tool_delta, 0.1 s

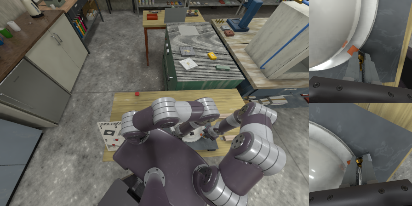R 412 865 185, 0 100 0, 58 0 -82, 13. L 174 867 173, 0 100 0, -20 0 -98, 13. Base. Head 34 60. Camera 946, 0 87 50, 100 0 0

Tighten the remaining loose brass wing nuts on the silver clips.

R499500500500500558487 L500500500500500558487 B500500500 E500500
